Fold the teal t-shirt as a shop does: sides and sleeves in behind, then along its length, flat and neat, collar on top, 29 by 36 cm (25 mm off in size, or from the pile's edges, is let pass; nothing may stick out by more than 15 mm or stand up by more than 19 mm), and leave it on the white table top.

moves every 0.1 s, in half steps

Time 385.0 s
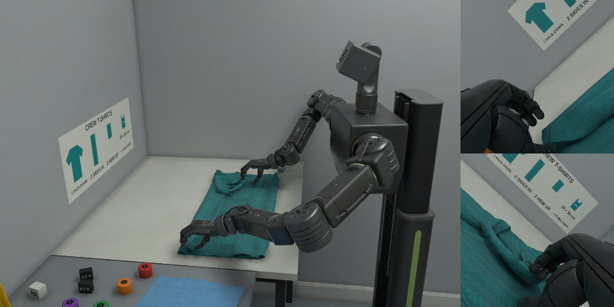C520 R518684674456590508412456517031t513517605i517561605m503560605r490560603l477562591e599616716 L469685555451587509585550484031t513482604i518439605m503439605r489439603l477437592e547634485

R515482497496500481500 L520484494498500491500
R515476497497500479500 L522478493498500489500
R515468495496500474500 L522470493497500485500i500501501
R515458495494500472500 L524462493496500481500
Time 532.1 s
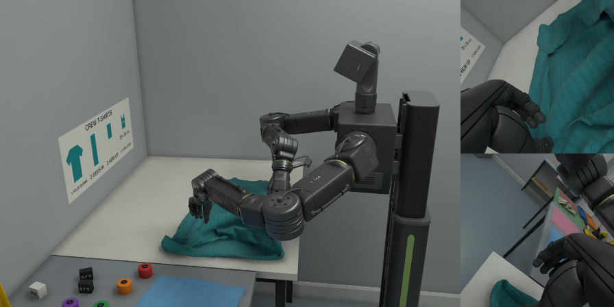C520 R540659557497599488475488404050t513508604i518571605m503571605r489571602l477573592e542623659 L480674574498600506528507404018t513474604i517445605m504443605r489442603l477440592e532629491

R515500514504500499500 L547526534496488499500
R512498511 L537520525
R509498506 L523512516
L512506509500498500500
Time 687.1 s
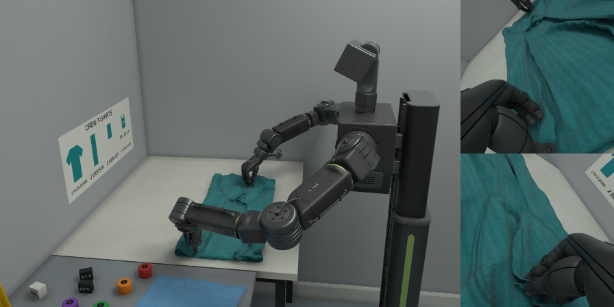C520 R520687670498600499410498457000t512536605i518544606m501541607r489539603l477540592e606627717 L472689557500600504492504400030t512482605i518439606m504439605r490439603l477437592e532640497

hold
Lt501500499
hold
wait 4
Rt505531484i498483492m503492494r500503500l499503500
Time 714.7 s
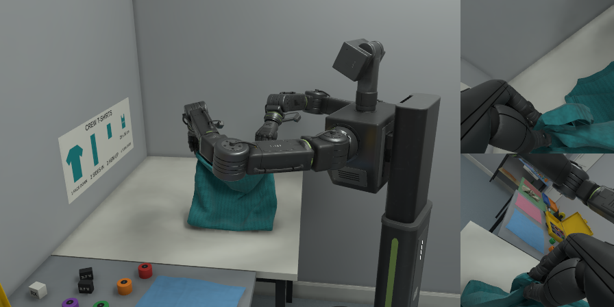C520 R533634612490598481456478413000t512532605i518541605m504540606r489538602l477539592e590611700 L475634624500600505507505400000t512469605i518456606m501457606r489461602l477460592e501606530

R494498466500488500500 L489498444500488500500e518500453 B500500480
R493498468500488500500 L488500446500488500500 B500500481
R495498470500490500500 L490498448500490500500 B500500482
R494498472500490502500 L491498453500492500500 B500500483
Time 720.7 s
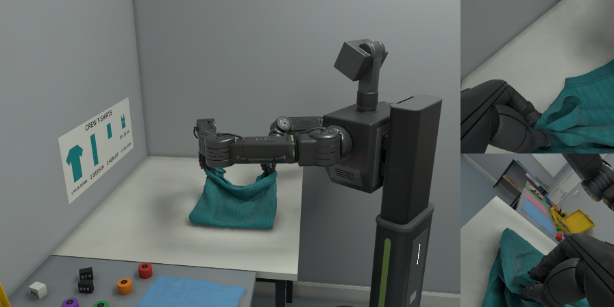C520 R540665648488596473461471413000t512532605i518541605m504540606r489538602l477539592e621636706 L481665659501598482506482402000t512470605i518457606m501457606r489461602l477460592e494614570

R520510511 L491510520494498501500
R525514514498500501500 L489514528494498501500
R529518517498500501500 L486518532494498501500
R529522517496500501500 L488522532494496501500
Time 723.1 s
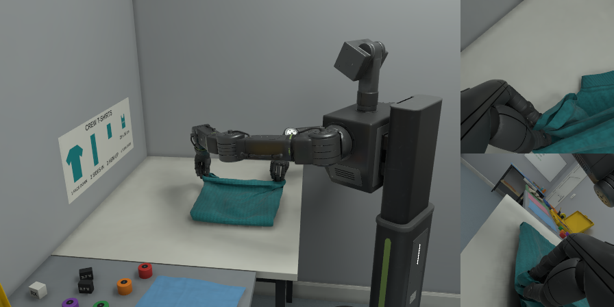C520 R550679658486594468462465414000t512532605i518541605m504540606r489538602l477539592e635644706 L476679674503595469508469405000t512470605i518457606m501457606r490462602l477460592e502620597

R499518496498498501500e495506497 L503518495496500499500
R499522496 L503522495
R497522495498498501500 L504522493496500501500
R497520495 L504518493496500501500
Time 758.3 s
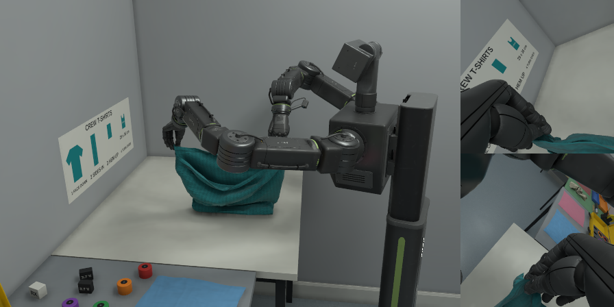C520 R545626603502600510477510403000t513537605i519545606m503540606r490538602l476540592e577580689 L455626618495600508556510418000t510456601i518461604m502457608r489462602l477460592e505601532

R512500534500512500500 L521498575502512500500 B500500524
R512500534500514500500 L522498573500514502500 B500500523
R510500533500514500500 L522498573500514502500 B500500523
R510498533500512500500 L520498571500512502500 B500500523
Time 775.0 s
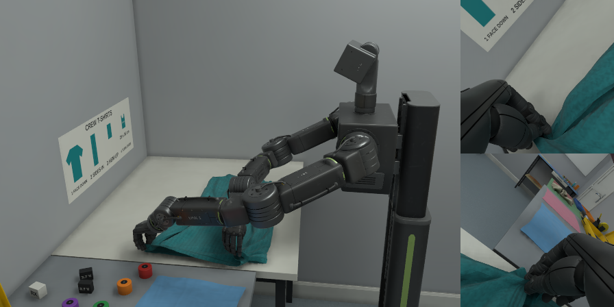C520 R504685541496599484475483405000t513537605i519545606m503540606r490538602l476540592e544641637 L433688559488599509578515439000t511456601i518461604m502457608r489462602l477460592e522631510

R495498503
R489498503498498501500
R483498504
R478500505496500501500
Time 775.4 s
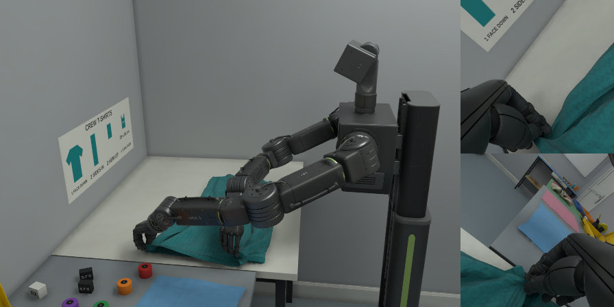C520 R502685541496598483476482405000t513537605i519545606m503540606r490538602l476540592e544641636 L433688559488599509578515439000t511456601i518461604m502457608r489462602l477460592e522631510

R476500507496500501500
R473502508496500501500
R473504508495500503500
R475508508e499496487
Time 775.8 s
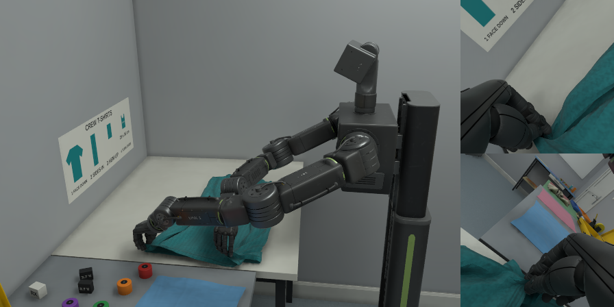C520 R497686542495598481476480405000t513537605i519545606m503540606r490538602l476540592e545642634 L433688559488599509578515439000t511456601i518461604m502457608r489462602l477460592e522631510

R478508507e498492489
R482506506498502501500e497490489
R488506505e498492493
Re496494493
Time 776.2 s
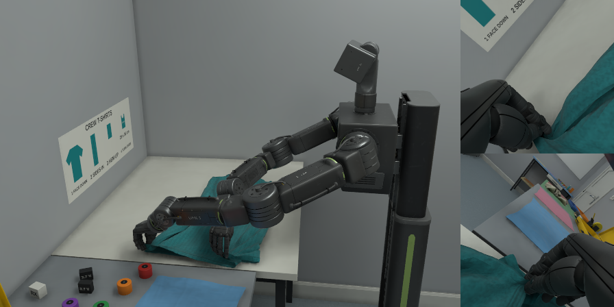C520 R494687542495598480475479405000t513537605i519545606m503540606r490538602l476540592e544640633 L433688559488599509578515439000t511456601i518461604m502457608r489462602l477460592e522631510

hold
hold
R502498500
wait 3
Rt505537480i497479490
Rt503525488i498488494m501497496r499506501l499506501
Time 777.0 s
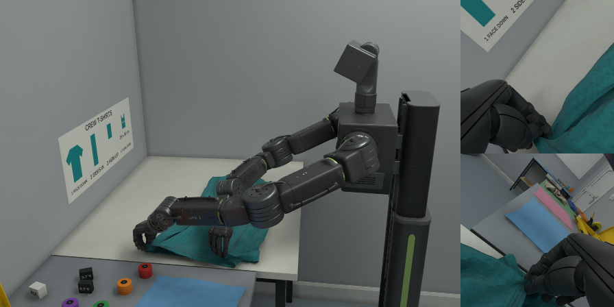C520 R494687542494598479475479406000t513537605i519545606m503540606r490538602l476540592e544640633 L433688559488599509578515439000t511456601i518461604m502457608r489462602l477460592e522631510

Rt500502497i499504498m500511499r499516501l498515501
Rt500484499i499515499m500517499r500521500l499525500
Rt499477499i499515499m500520500r501519499l501517499
Rt499476500i499514500m500516500r501511499
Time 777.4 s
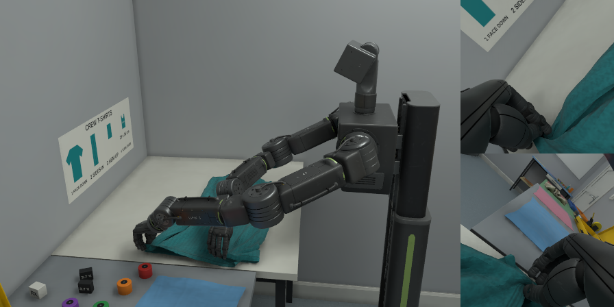C520 R494687542494598479475479406009t513532604i518554605m503552605r489555603l475558593e544640633 L433688559488599509578515439000t511456601i518461604m502457608r489462602l477460592e522631510

Rt500488500i500506500m500508500r500505499l502504499
Rt500496500i500501500m500502500r500502500
Rt500501500m500499500
R502498500
hold
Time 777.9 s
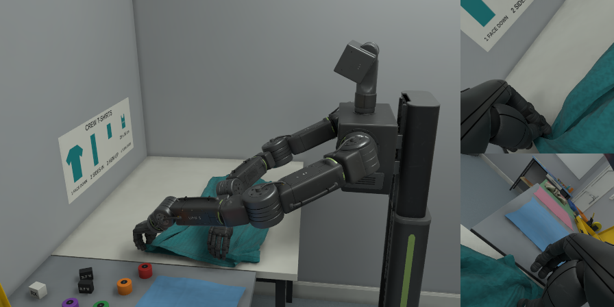C520 R494687542494598479475479406035t513515604i518563605m503563605r489563602l477564592e544640633 L433688559488599509578515439000t511456601i518461604m502457608r489462602l477460592e522631510

R502496499
hold
R502496499
hold
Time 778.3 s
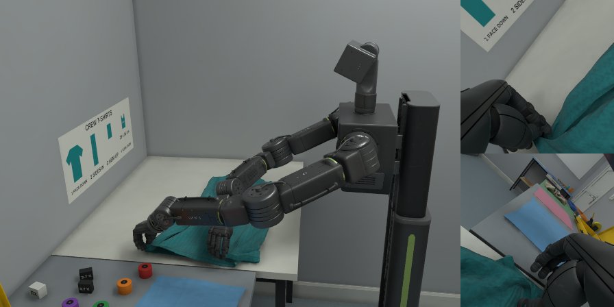C520 R494687542494598479475479406034t513516604i518563605m503563605r489563602l477564592e544640633 L433688559488599509578515439000t511456601i518461604m502457608r489462602l477460592e522631510

R502498499
R502498499
R503496497
hold
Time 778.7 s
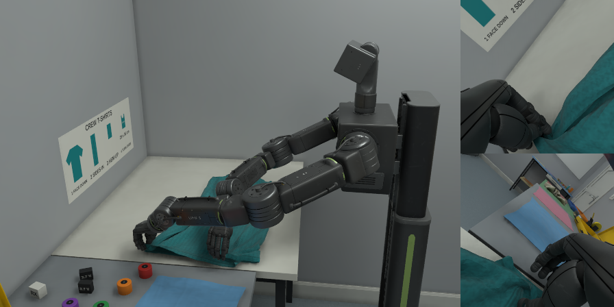C520 R494687541494598479475479406034t513516604i518563605m503563605r489563602l477564592e544640632 L433688559488599509578515439000t511456601i518461604m502457608r489462602l477460592e522631510

hold
R502498499
hold
hold
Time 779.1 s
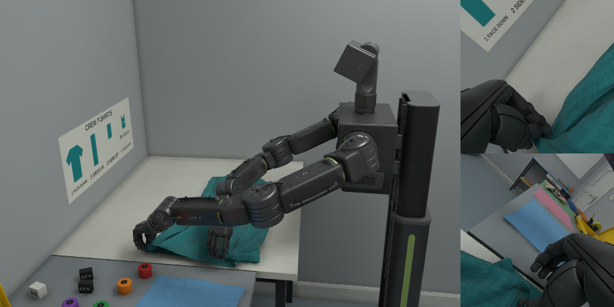C520 R494687541494598479475479406034t513516604i518563605m503563605r489563602l477564592e544640631 L433688559488599509578515439000t511456601i518461604m502457608r489462602l477460592e522631510

hold
hold
R503490503
R501480502
R501468504
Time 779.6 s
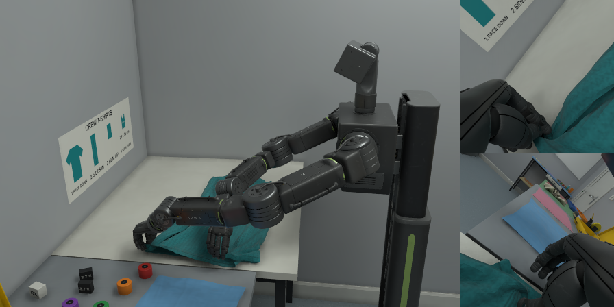C520 R493685541494598479475479406034t513516604i518563605m503563605r489563602l477564592e544639632 L433688559488599509578515439000t511456601i518461604m502457608r489462602l477460592e522631510

R501458504502500499500
R502452507
R503448511
R506452518502504499500
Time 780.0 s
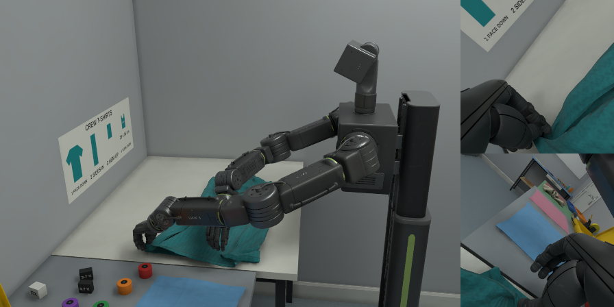C520 R493679542495598481475480405034t513516604i518563605m503563605r489563602l477564592e543636633 L433688559488599509578515439000t511456601i518461604m502457608r489462602l477460592e522631510

R506456528502508499500
R509462541502510499500
R512464552502510500500e492474560
R513472557502510500500e495478563
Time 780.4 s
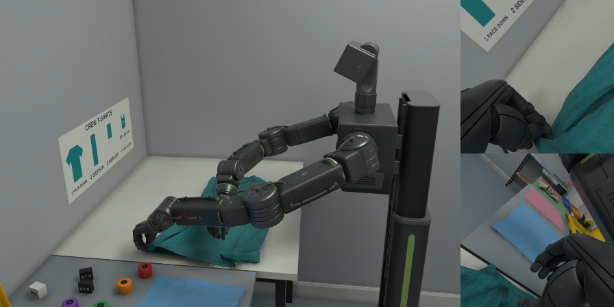C520 R494672548494598482470481406034t513516604i518563605m503563605r489563602l477564592e541632641 L433688559488599509578515439000t511456601i518461604m502457608r489462602l477460592e522631510

R513478557502508500500e498482559
R513486548502506499500e501490548
R511490540500504498500e503492540
Re503498523
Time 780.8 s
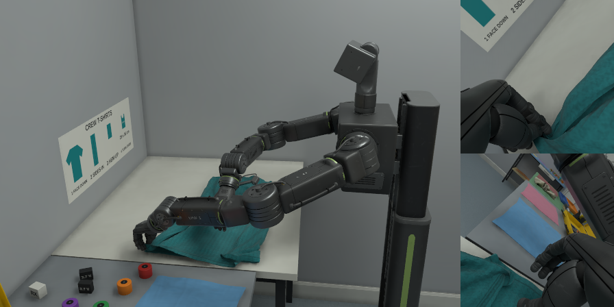C520 R495670556494598483466482408034t513516604i518563605m503563605r489563602l477564592e541629650 L433688559488599509578515439000t511456601i518461604m502457608r489462602l477460592e522631510

R505496514500502500500
hold
hold
hold
hold
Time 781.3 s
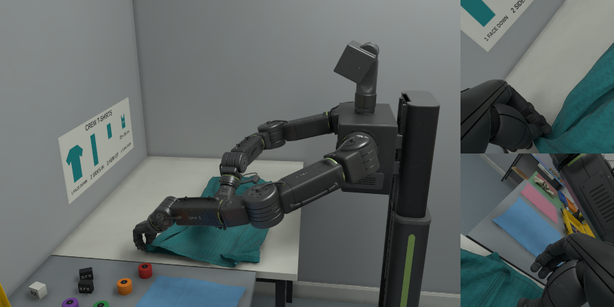C520 R496670557494598483466482408034t513516604i518563605m503563605r489563602l477564592e541629651 L433688559488599509578515439000t511456601i518461604m502457608r489462602l477460592e522631510

R505498514500502500500t500498500i500501500m500501500r500501500l500502500
R508498529500506500500t500493500i500507500m500507500r500507500l500505500
R511496548502512499500t500487500i500512500m500512500r500512500l500510500
R515496565502518499500t500483500i500517500m500516500r500515500l500512498
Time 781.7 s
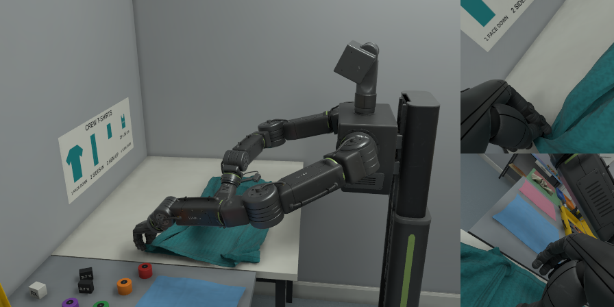C520 R496670560493598484463482409046t513510604i518569605m503569605r489569602l477570592e541629655 L433688559488599509578515439000t511456601i518461604m502457608r489462602l477460592e522631510

R519494585503522497500t500483500i500515500m500518500r500518500l500513496
R521494600503526497500t500486499i500513499m500514500r500512500l500512495
R523494608505528497500r500508500
R524496613505530497500i500504499r500504500e538488591
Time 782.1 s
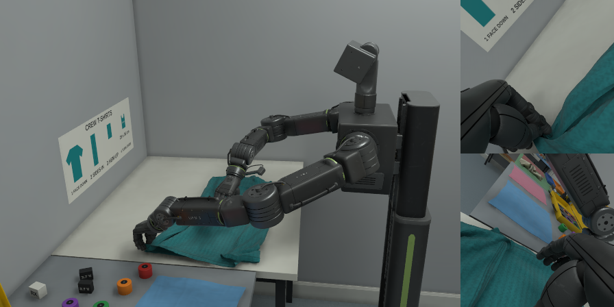C520 R499669577492599487449485415081t512492604i518586605m503587605r489587603l477585588e545628668 L433688559488599509578515439000t511456601i518461604m502457608r489462602l477460592e522631510

R524496615505530497500
R522498614505530495500i500501500m500501500
R521498616505530495500
R521498616505530495500
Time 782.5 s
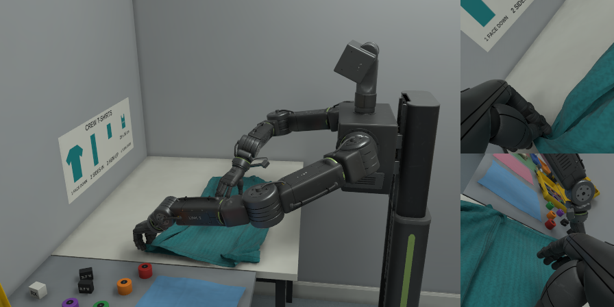C520 R501669595492599491436488424081t512491603i518588605m503588605r489589603l477586587e552626683 L433688559488599509578515439000t511456601i518461604m502457608r489462602l477460592e522631510

R521498616505530497500
R521500616503530497500
R519500616503532497500e566488569
R519502616503532495500
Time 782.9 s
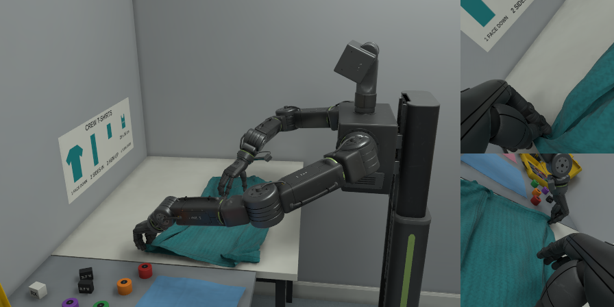C520 R504669614493599493423490437081t512491603i518588605m503588605r489589603l477586587e562626695 L433688559488599509578515439000t511456601i518461604m502457608r489462602l477460592e522631510

R519502618503534495500
R519502618503534497500
R519502618503534497500
R517504617503534497500
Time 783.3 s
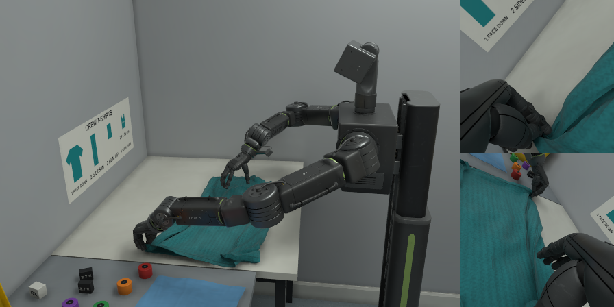C520 R506669633494600496413492452081t512491603i518588605m503588605r489589603l477586587e573624705 L433688559488599509578515439000t511456601i518461604m502457608r489462602l477460592e522631510

R517506617501532496500
R517506617501532496500
R518508615503532497500e567482530
R516508615503534497500e564486526
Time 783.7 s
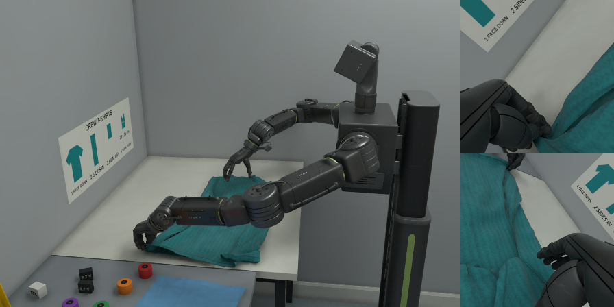C520 R508670650495600497406494466081t512491603i518588605m503588605r489589603l477586587e586623712 L433688559488599509578515439000t511456601i518461604m502457608r489462602l477460592e522631510

R514508612503534497500e560484523
R515510610503534497500
R515514610501534496500
R514522612501532496500
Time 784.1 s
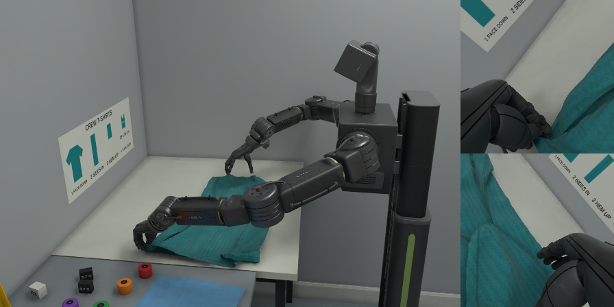C520 R510672670497600499401497486081t512491603i518588605m503588605r489589603l477586587e595620716 L433688559488599509578515439000t511456601i518461604m502457608r489462602l477460592e522631510

R515536610500532498500
R514550606502530499500
R511558583502526499500
R507560555502520499500
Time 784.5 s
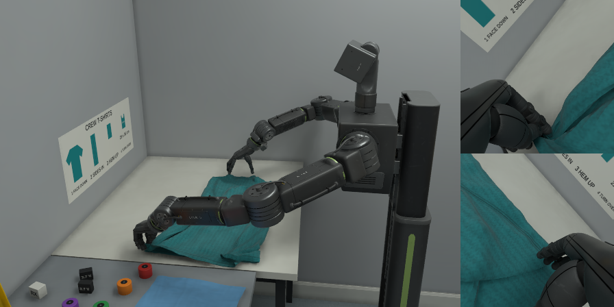C520 R511680686498600500400498502081t512491603i518588605m503588605r489589603l477586587e602621717 L433688559488599509578515439000t511456601i518461604m502457608r489462602l477460592e522631510

R505556530
R505548514
R503532503
hold
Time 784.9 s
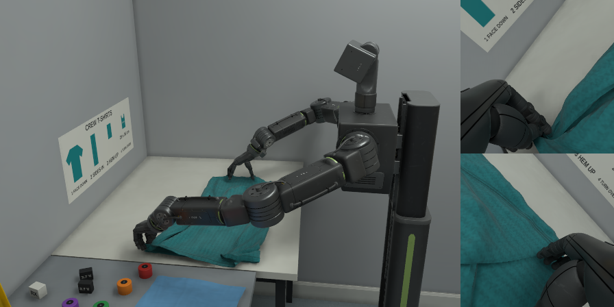C520 R511688688498600500400498506081t512491603i518588605m503588605r489589603l477586587e602624717 L433688559488599509578515439000t511456601i518461604m502457608r489462602l477460592e522631510

hold
hold
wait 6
R500506498
R500512498
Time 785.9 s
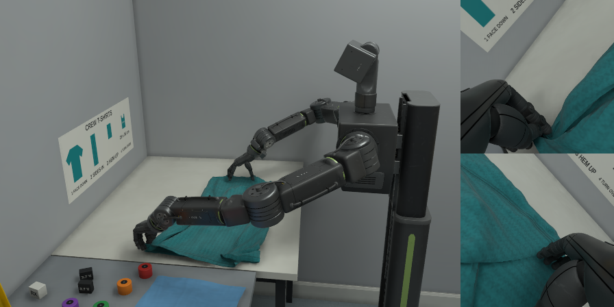C520 R511688688498600500400498506081t512491603i518588605m503588605r489589603l477586587e602624717 L433688559488599509578515439000t511456601i518461604m502457608r489462602l477460592e522631510

R500516498
R502514500
R502510500
hold
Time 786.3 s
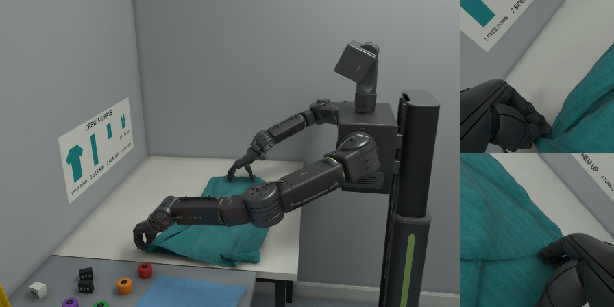C520 R511691688498600500400498506081t512491603i518588605m503588605r489589603l477586587e601625716 L433688559488599509578515439000t511456601i518461604m502457608r489462602l477460592e522631510

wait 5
R502502500
hold
hold
hold
Rt500500499
Rm500499500
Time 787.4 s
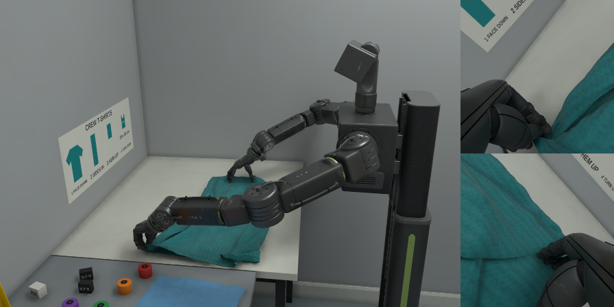C520 R511691688498600500400498506081t513491603i518588605m503588605r489589603l477586587e601625716 L433688559488599509578515439000t511456601i518461604m502457608r489462602l477460592e522631510

L504490499502502500500
Rt500502500 L507482498501504502500
Rt501504501m500499500 L509470496503508503500
Rt501505502 L514462495503512503500
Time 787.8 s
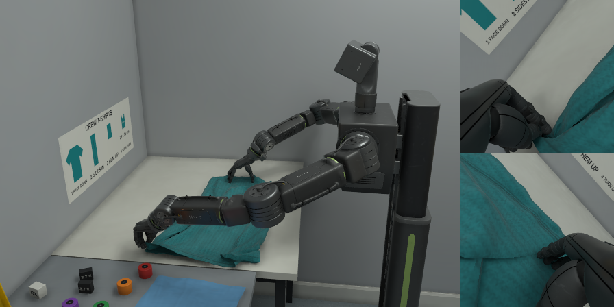C520 R511691688498600500400498506081t513492603i518588605m504588605r489589603l477586587e601625716 L434686559488599510577516438000t511456601i518461604m502457608r489462602l477460592e522631509

L518454492503514505500
L523452489505516505500
Rt500502500 L528452486507520506500
L532456485509526506500
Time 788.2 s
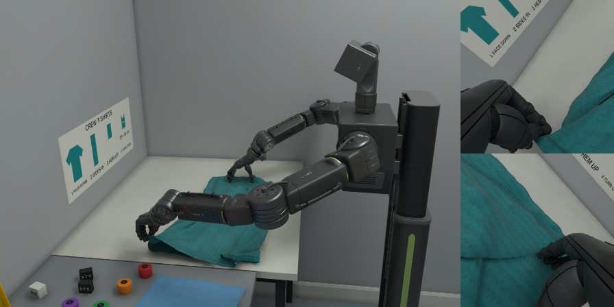C520 R511691688498600500400498506081t513493604i518588605m504588605r489589603l477586587e601625716 L437679557486598513571519432000t511455601i518462604m502457608r489462602l477460592e525629503

Rm499499500 L537460482509530506500
L544462480511532507500t506478486
L550464479511532507500
L553468478511534507500
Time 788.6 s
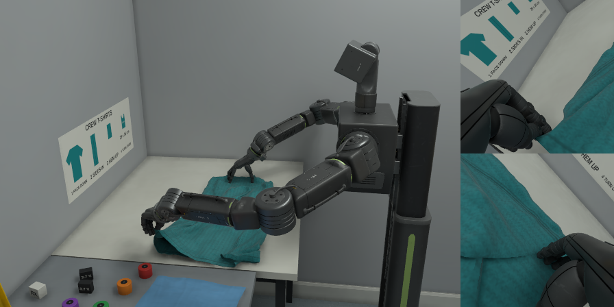C520 R511691688498600500400498506081t513494603i518588605m503588605r489589603l477586587e601625716 L443673555485597521558526422000t511455601i518462604m502457608r489462602l477460592e529629497

L555474476511534507500
L557482479511534507500
Rm500500501 L557490479509532504500e526504469
L556498481508530502500e525502473
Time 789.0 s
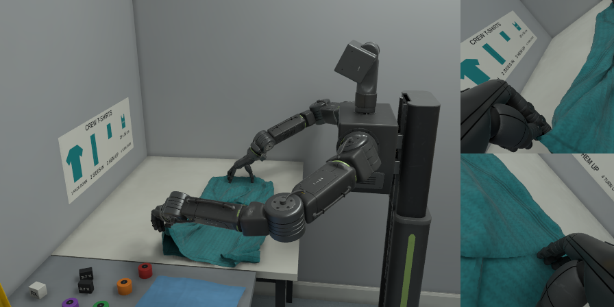C520 R511691688498600500400498506081t513494603i518588605m503588605r489589603l477586587e601625716 L451669552485595528544531416000t511455601i518462604m502457608r489462602l477460592e534630491

L556506481506526501500
L558512481506526501500
L558516483506526501500
L556520483506526499500
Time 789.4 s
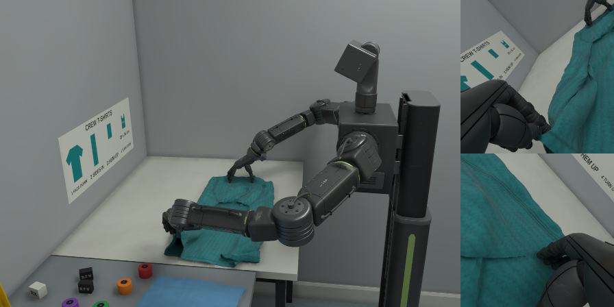C520 R511691688498600500400498506081t513494603i518588605m503588606r489589603l477586587e601625716 L460671549489594533530535411000t511455601i518462604m502457608r489462602l477460592e538631486

L553524484504524499500
L550526487504522499500
L546530488504520501500
Rm501499500 L544534490504518501500
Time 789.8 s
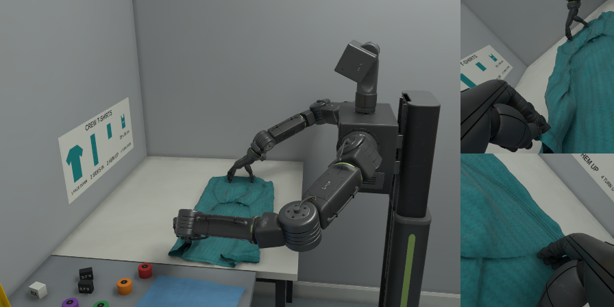C520 R511691688498600501400498506081t513494603i518588605m503588606r489589603l477586587e601625716 L469675547493593537517537409000t511455601i518462604m502457608r489462602l477460592e542633484

L537536492504516501500
L530534493502514500500
L524528495
L517522496500506500500
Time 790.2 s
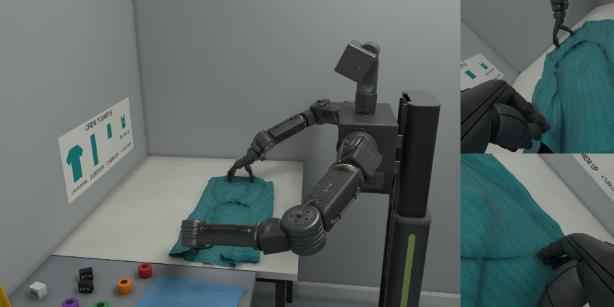C520 R511691688498600501400498506081t513494603i518588605m504588605r489589603l477586587e601625716 L474681546495592539510539408000t511455601i518462604m502457608r489462602l477460592e544635483

L511514498
hold
L504502499500502500500
Rm499500500
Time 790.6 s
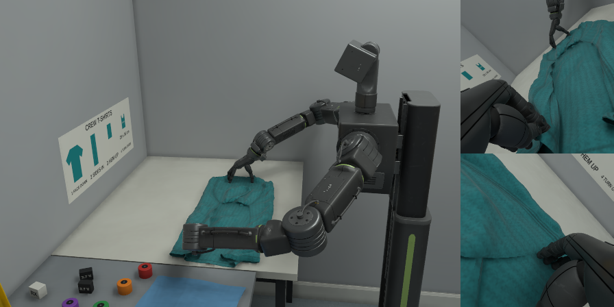C520 R511691688498600501400498506081t513494603i518588605m504588605r489589603l477586587e601625716 L475683546496592539508539408000t511455601i518462604m502457608r489462602l477460592e544636483

L502498500
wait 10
Rm501500500
hold
hold
hold
hold
Rm500499500
hold
Rm499499500
hold
hold
hold
hold
hold
hold
hold
Rm500500501
hold
hold
hold
hold
hold
hold
hold
Rm500499500
hold
hold
hold
hold
hold
hold
L504500499
Rm500500499 L507502498500502500500
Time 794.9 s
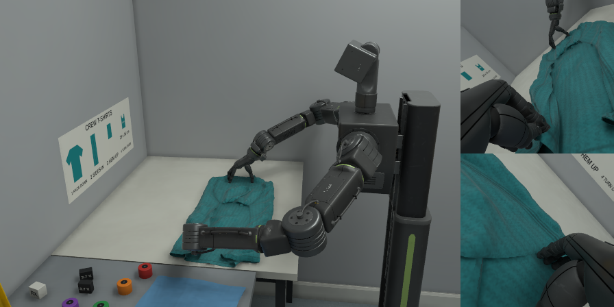C520 R511691688498600501400498506081t513494603i518588605m503588605r489589603l477586587e601625716 L476683546496592539508539408000t511455601i518462604m502457608r489462602l477460592e544636483

L512504495500504500500
L516506494500506500500
Rm500499500 L520510493500508500500
L523512491500508500500
